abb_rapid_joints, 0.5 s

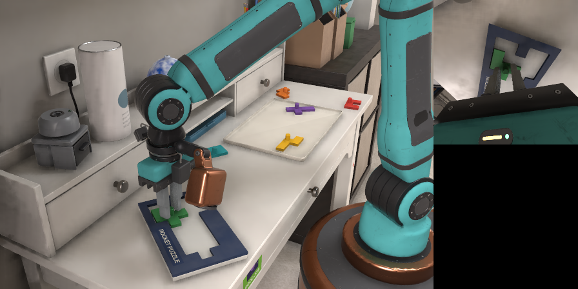R joints -52 7 112 0 61 -120, 447 487 37, 0 0 -100, -15 -99 0, 22. Camera 18 1093 558, 42 -78 -46, -89 -46 -1
MoveAbsJ [-51.6,6.9,111.7,-0.1,61.3,-119.8], vmax, fine, tool0;
g_MoveTo 22.5;

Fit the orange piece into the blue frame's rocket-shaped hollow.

MoveAbsJ [-50.6,4.3,111.1,-0.6,64.4,-119.6], vmax, fine, tool0;
